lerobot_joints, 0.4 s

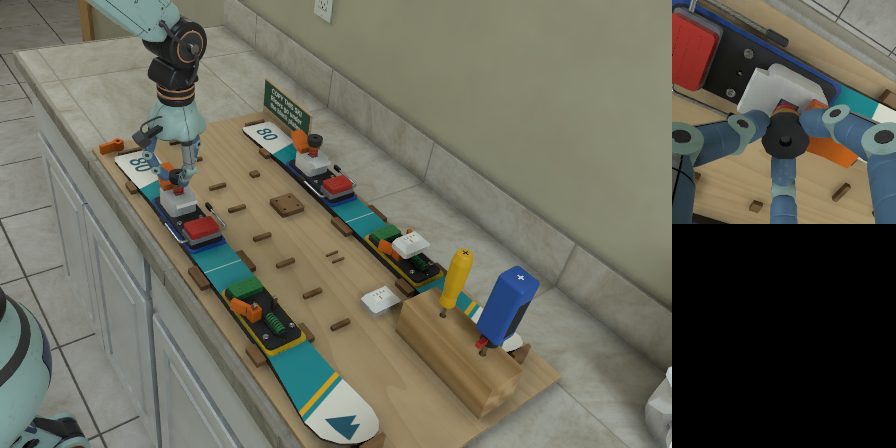R joints -13 4 122 -2 47 -75, 355 81 110, 0 0 -100, 3 100 0, 24, tips 0 -19 146, 18 10 146, -18 10 146. Torso joints 279. Base. Camera -25 -763 750, 53 58 -62, 80 -59 13
{"j1.pos": -12.7, "j2.pos": 3.8, "j3.pos": 122.0, "j4.pos": -2.0, "j5.pos": 46.7, "j6.pos": -74.5, "grip.pos": 17, "thumb_x.pos": 0.0, "thumb_y.pos": -19.3, "thumb_z.pos": 146.0, "index_x.pos": 17.9, "index_y.pos": 10.0, "index_z.pos": 145.9, "middle_x.pos": -17.5, "middle_y.pos": 9.7, "middle_z.pos": 146.2, "t1.pos": 278.8, "forward.pos": 0.0, "left.pos": 0.0, "turn_left.pos": 0.0}

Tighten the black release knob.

{"j1.pos": -12.6, "j2.pos": 3.8, "j3.pos": 121.7, "j4.pos": -1.9, "j5.pos": 47.0, "j6.pos": -19.9, "grip.pos": 6, "thumb_x.pos": 0.0, "thumb_y.pos": 1.5, "thumb_z.pos": 135.1, "index_x.pos": -8.3, "index_y.pos": -4.7, "index_z.pos": 129.0, "middle_x.pos": 8.0, "middle_y.pos": -5.1, "middle_z.pos": 129.4, "t1.pos": 278.9, "forward.pos": 0.0, "left.pos": -0.1, "turn_left.pos": 0.0}
